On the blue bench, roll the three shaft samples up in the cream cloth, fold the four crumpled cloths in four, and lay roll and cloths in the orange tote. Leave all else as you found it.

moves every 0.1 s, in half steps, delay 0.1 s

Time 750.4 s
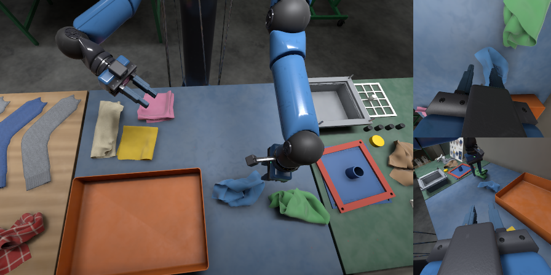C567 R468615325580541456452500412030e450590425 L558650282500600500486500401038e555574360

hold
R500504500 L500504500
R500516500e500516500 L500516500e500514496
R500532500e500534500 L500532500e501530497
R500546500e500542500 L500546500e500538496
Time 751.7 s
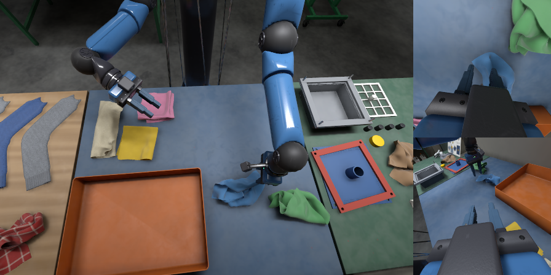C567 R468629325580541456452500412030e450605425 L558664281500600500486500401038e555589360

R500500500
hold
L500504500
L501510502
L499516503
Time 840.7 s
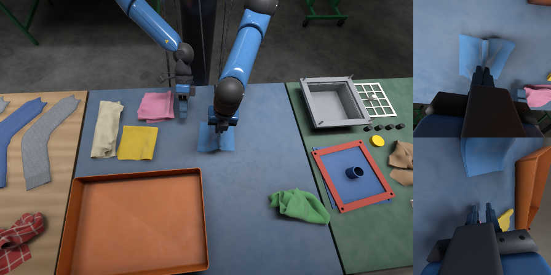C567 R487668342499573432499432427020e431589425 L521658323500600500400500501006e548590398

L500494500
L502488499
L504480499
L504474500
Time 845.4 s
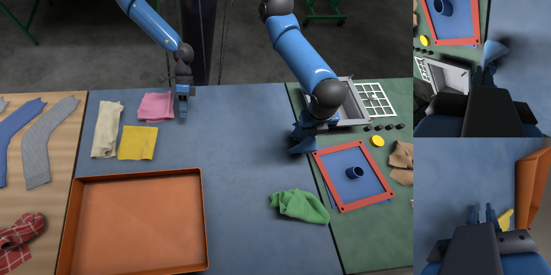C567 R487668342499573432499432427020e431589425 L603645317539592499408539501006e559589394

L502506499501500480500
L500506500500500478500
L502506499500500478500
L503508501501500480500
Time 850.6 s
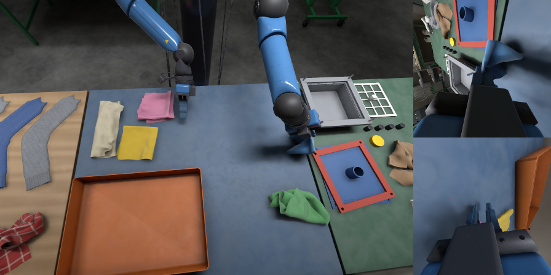C567 R487668342499573432499432427020e431589425 L603647316569572498428569501006e555589395

L476490494
L473494496
L471498499
L471500499
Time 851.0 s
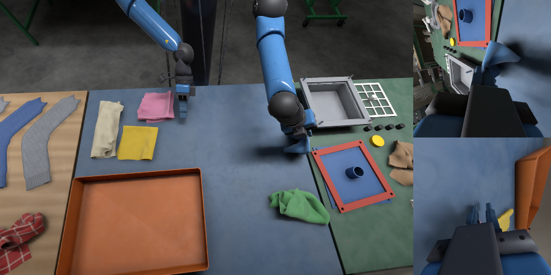C567 R487668342499573432499432427020e431589425 L598645315569572498428569501006e554589395

L471502499
L471504499
L470506501
L470508501
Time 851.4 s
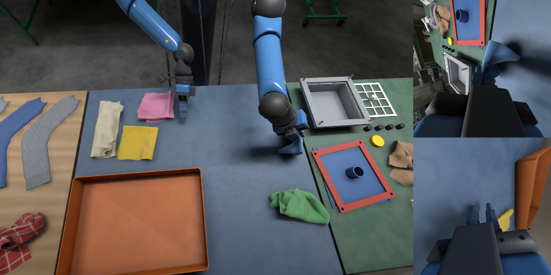C567 R487668342499573432499432427020e431589425 L591646315569572498428570501006e553589394

L472510500
L474510500
L474512500
L478510500
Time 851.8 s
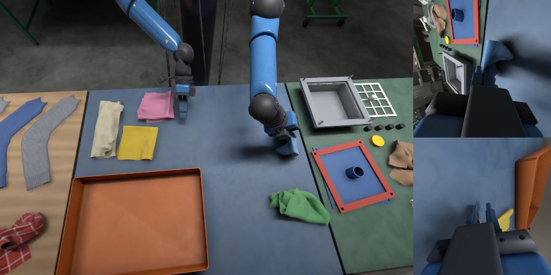C567 R487668342499573432499432427020e431589425 L585648315570572499428570501006e552589394

L483508500
L487506501
L492504501
hold
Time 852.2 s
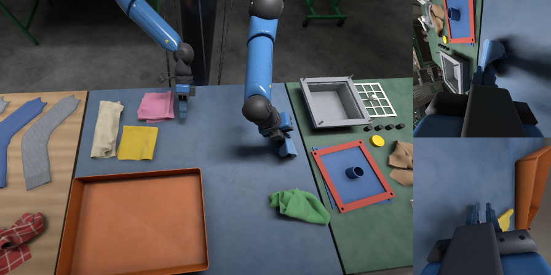C567 R487668342499573432499432427020e431589425 L582650315569572499428569501006e551589393

hold
hold
hold
hold
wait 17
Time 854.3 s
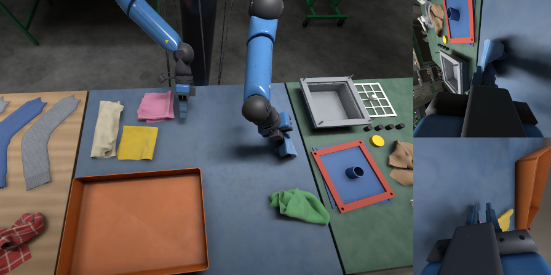C567 R487668342499573432499432427020e431589425 L582650315569572498428569501006e551589393

hold
hold
hold
hold
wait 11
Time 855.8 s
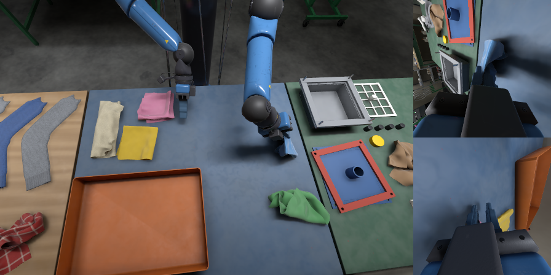C567 R487668342499573432499432427020e431589425 L582650315569572499428569501006e551589393

hold
hold
hold
hold
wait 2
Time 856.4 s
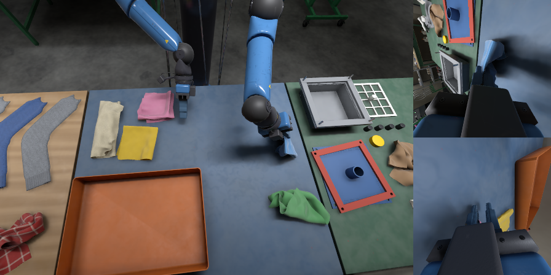C567 R487668342499573432499432427020e431589425 L582650315569572499428569501006e551589393

hold
hold
hold
hold
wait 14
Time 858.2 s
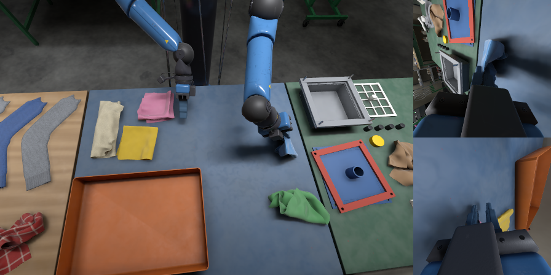C567 R487668342499573432499432427020e431589425 L582650315569572499428569501006e551589393

hold
hold
hold
hold
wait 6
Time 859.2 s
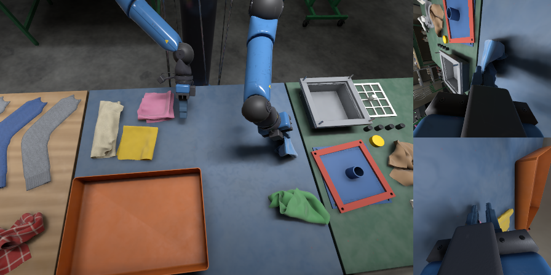C567 R487668342499573432499432427020e431589425 L582650315569572499428569501006e551589393

hold
hold
hold
hold
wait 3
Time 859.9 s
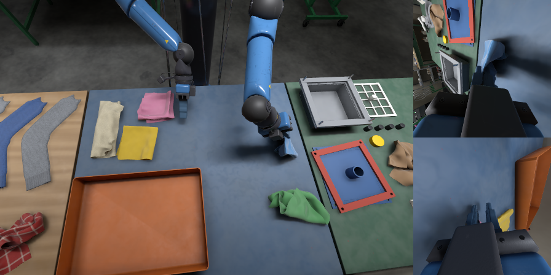C567 R487668342499573432499432427020e431589425 L582650315569572499428569501006e551589393

hold
L496502500
L493504499
L489504500499500498500
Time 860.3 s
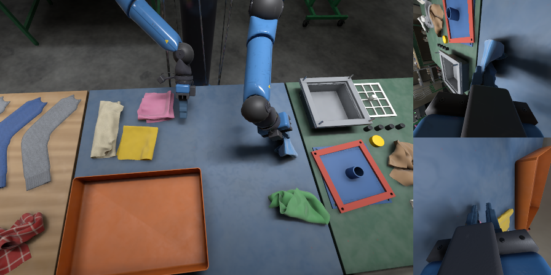C567 R487668342499573432499432427020e431589425 L581650315569572498428569501006e551589393

L486508501
L479512502
L476512499499500498500
L476514499
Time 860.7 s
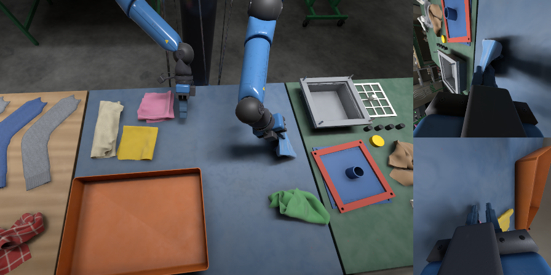C567 R487668342499573432499432427020e431589425 L577652315570571498429570501006e550588392

L476516499
L476520499
L478522498
L480522497
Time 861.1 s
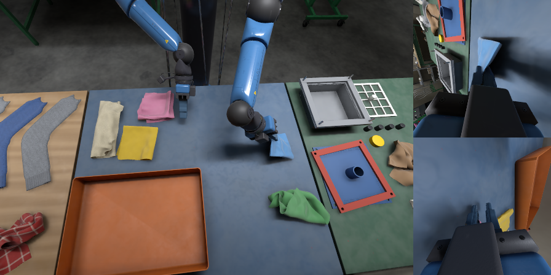C567 R487668342499573432499432427020e431589425 L572657315571571498429571501006e547587389

L480522497
L480522499
L481522501
L483524500
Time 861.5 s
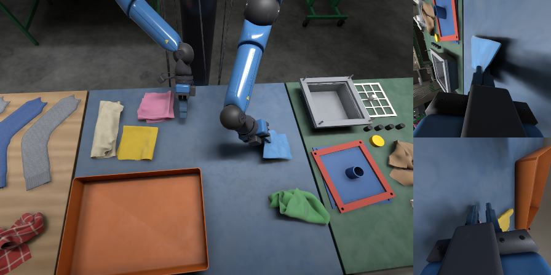C567 R487668342499573432499432427020e431589425 L567662314571571498429571501006e545586385

L483526500
L483524500
L483524500
L485520500
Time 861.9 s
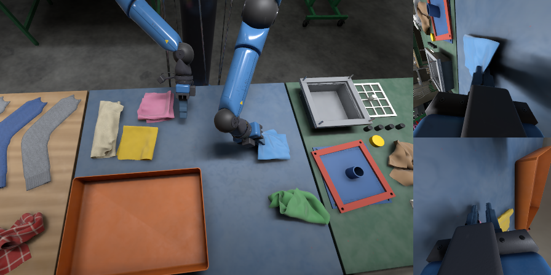C567 R487668342499573432499432427020e431589425 L564667315571571498429571501006e543585382

L487514499
L489510500
L494508500
hold
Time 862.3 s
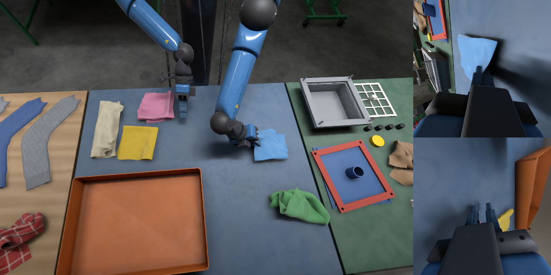C567 R487668342499573432499432427020e431589425 L561670314571571498429571501006e541583377

hold
hold
L500500500502500499500
hold
L500498500
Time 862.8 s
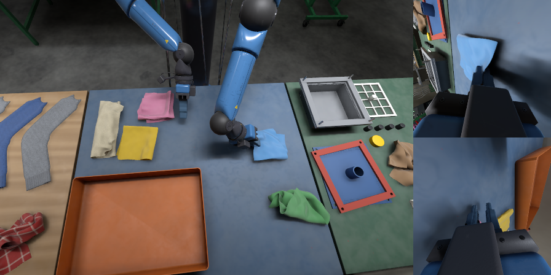C567 R487668342499573432499432427020e431589425 L561671314571571499429571501006e541583377

hold
hold
hold
hold
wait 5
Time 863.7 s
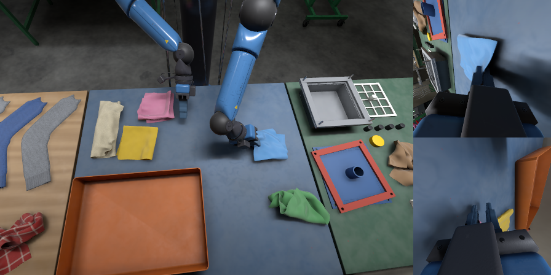C567 R487668342499573432499432427020e431589425 L561670314571571499429571501006e541583377

hold
hold
hold
hold
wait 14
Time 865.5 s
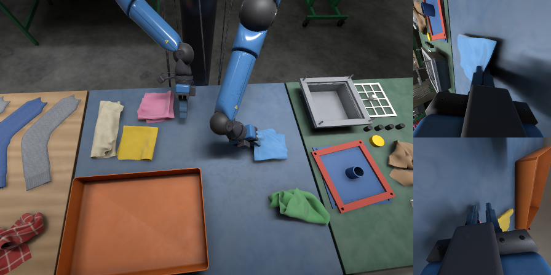C567 R487668342499573432499432427020e431589425 L561670314571571499429571501006e541583377

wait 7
L500500500500500500509
L500498500
L502496499500500500520
L509492501
L510490503
L499492503
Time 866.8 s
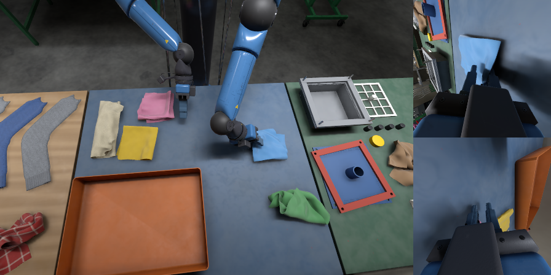C567 R487668342499573432499432427020e431589425 L562669314571571499429571501026e542583379

L485496500
L474494500
L470492499
L466492501
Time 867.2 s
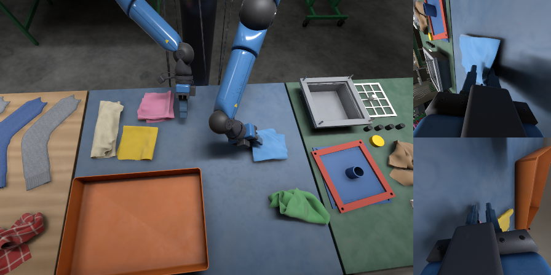C567 R487668342499573432499432427020e431589425 L559668315571571499429571501026e540583378

L468490500
L478494500
L494498500
hold
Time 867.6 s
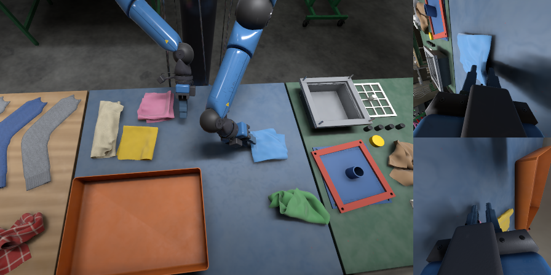C567 R487668342499573432499432427020e431589425 L553667315571570499430571501026e538582377

hold
R498496501 L500494500499502503500
R497492503503500501505 L498488501499504503500
R493484505504500500500 L498482501498508505500
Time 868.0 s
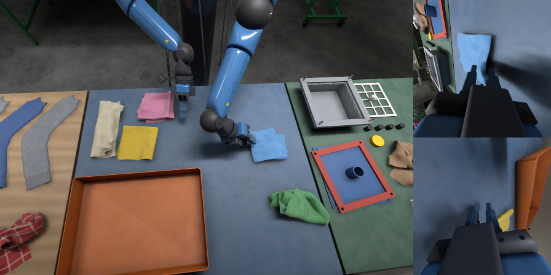C567 R487668342499573432499432427020e430589425 L553666314570571498429570501026e539583379

R489476504504500500509 L498476501499514507500
R484472504506498498500 L499466503498518512500
R483468500508498493500 L500460500497520514500
R481466495509498486500 L504456499497524514500
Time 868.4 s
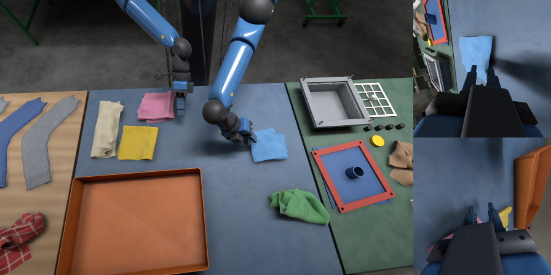C567 R484663342500576435499435424029e428588429 L553661315565575491425566508026e543587389

R481466490511498478500 L509456494497530514500
R482468488509496475500 L518464491499532513500
R483468485509496475500 L531472486499532513500
R483470483507496475500 L536478483499534513500
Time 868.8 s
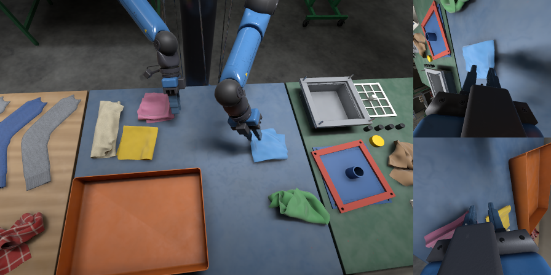C567 R480655340515580442490442419029e430586440 L555651313551582475421556526026e550590404

R483470485507496475500 L540482482501534513500
R483470485509496475500 L541484484500534511500
R485470484510496477500 L539484484500532511500
R485470484510496477500 L538482483500532511500
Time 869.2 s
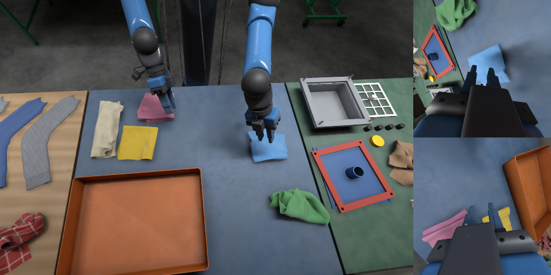C567 R476649338530579447483450415029e437586444 L563647310537586466425549543026e553591409

R483470485509496475500 L538482483500534511500
R485470484509496475500 L539482484500534511500
R485470484507498475500 L539480484500534511500
R488472486507500475500 L538482483499534509500
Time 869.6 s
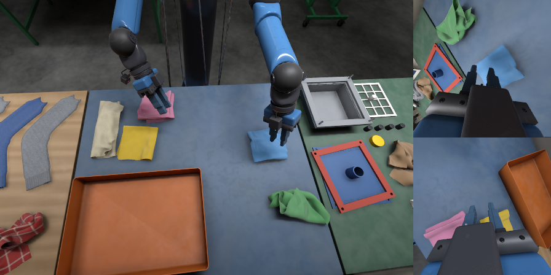C567 R473642334548575454476461411029e447587439 L573643306517589458435542563026e554591409

R490474487507502474500 L538484483497534508500
R493476488507502474500 L538488476491532499500
R493478488507502475500 L535494469484528491500
R496480489507504475500 L528500467481526486500
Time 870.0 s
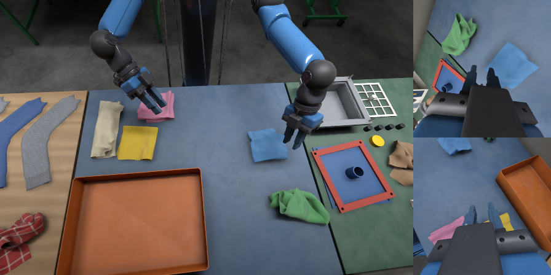C567 R470636331561566457468471410029e449589433 L581640301504587451452544575026e556591406

R496480489507506474500 L525502466478522483500
R496480489507506474500 L524504464476520484500
R496482489505506474500 L523504465475520482500
R496482489505506474500 L523504465475520482500
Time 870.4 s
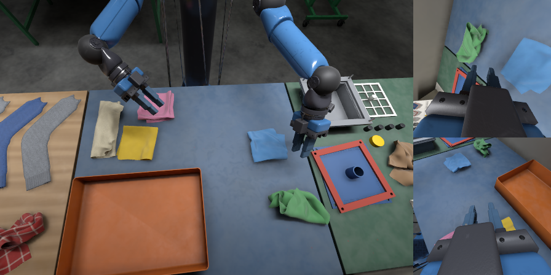C567 R469632329570557457461481410029e450589430 L586641294504579439468559574026e556591405

R496480489506506476500 L522504468477520481500
R496482489506506478500 L520502470481516484500
R497486493505504481500 L517502474481514486500
R498488494502502484500 L513502478485512489500
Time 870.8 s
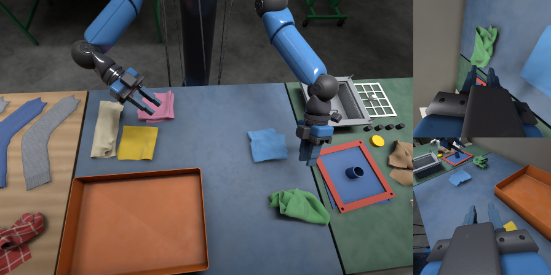C567 R469628326578545456454492411029e450590426 L591642287504567426487574566026e558590403

R498490494502502488500 L509502484488510492500
R499492496503502492500 L507500491491508495500
R499494498502502495500 L504500494494504496500
L503498497
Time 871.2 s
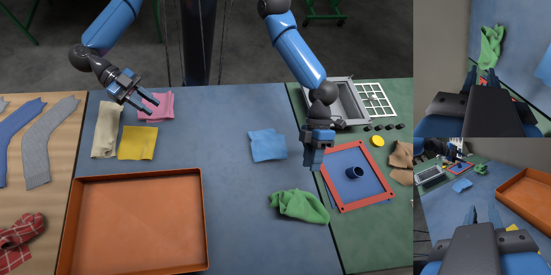C567 R468626325581538456452499412029e450590424 L593642283502559419498581559026e559590401

R500500500499500498500
hold
hold
R500500500 L500502500
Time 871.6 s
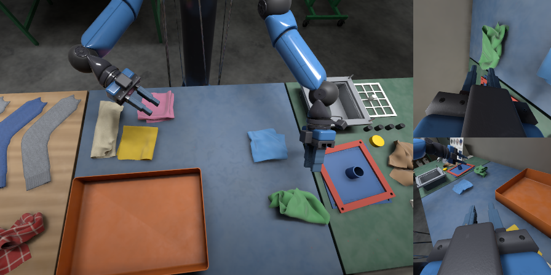C567 R468626325581537455452500412029e450590424 L593642282502558419499581558026e559590401

R500508500e500510500 L500510500e500510500
R500524500e500526500 L500524500e500526500
R500540500e500538500 L500540500e500538500
R500550500e500542500 L500550500e501542497
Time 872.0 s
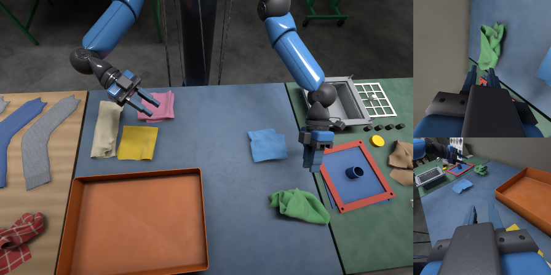C567 R468629325581537455452500412029e449593424 L593645282502558419499581558026e559592400

R500552500e500542500 L500552500e501542497
R500544500e500542500 L500544500e500542500
R500538500e500542500 L500538500e500542500
R500530500e501542502 L498528501e499542503
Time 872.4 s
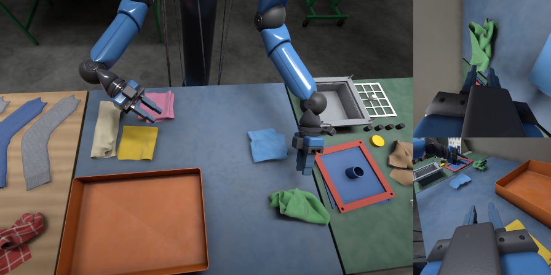C567 R468639325581537455452500412029e449602424 L593656282502558419499581558026e559602400

R501514502e501526504 L500512500e499528503
L500502500
hold
hold
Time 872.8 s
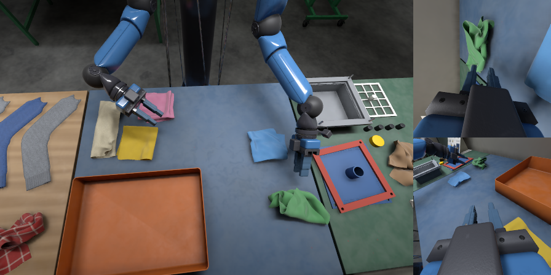C567 R468643325581537455452499412029e450608424 L593659282502558419499581558026e559608401

hold
L499502498
L500504496
L500508494
L498510490
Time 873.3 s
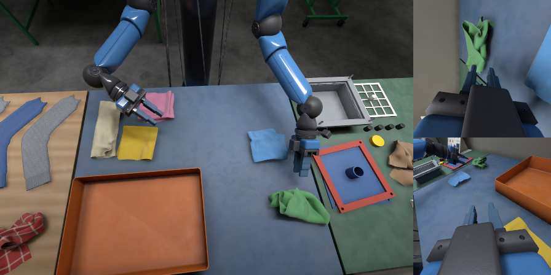C567 R468643325581537455452500412029e450608424 L593660282502558419498581558026e559607400

L499514486
L500518483
L500518483
L498516484
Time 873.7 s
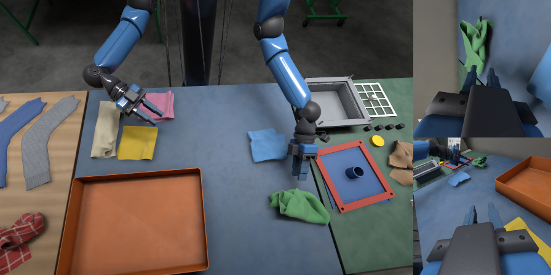C567 R468643325581537455452500412029e450608424 L593663279502558419499581558026e561607397

L499514481
L500512478
L499508477
L499504475
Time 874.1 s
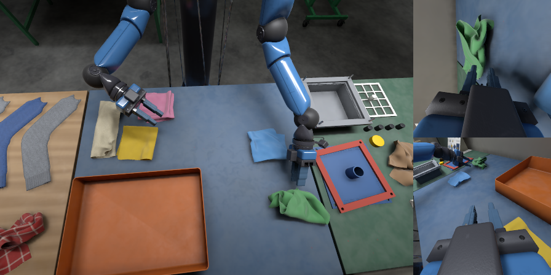C567 R468643325581537455452500412029e450608424 L593666275502558419499581558026e562605392

L501502476
L501498476
L500496478
L500498485
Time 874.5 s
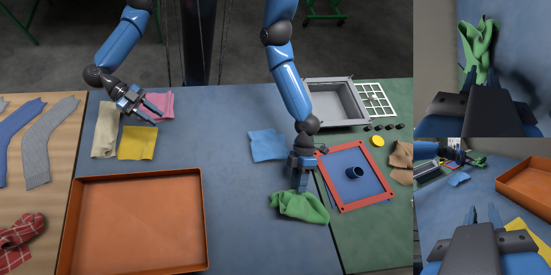C567 R468643325581537455452500412029e450608424 L593667269502558419498581558026e564604386

L500498489
L499498492
hold
hold
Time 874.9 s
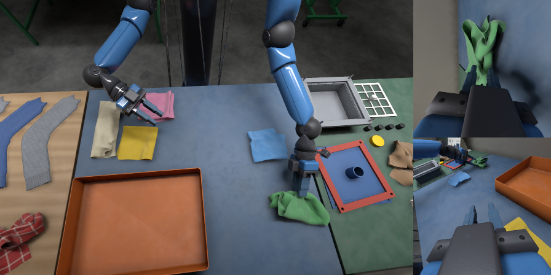C567 R468643325581537455452500412029e450608424 L593667266502559419499581558026e565603383

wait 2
L501500502
L501502504500500500504
L500504506
L500506506500500500506
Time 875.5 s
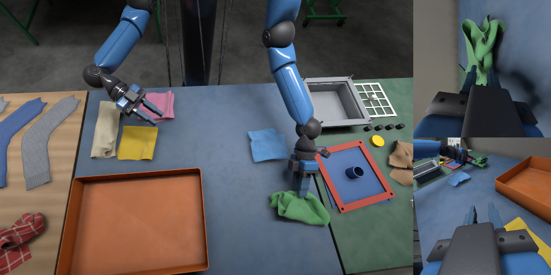C567 R468643325581537455452500412029e450608424 L593667266502559419499581558026e565603383

L500506506
L500506504
L501506502
L500504500
